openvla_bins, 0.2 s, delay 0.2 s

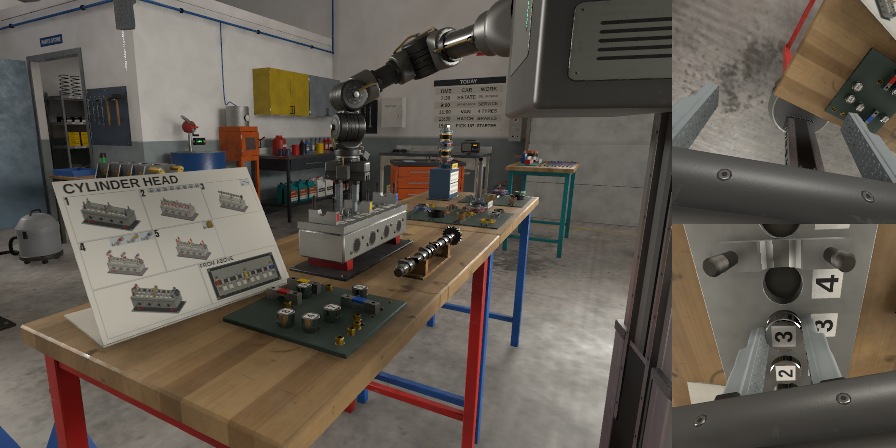R 30 -47 1176, -1 98 21, 94 8 -34, 31. L -260 -225 448, 0 98 21, 28 -20 94, 110. Base. Camera 343, 0 -98 -21

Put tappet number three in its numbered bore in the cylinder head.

128 132 129 128 128 128 0 128 128 128 128 128 128 255 128 128 128
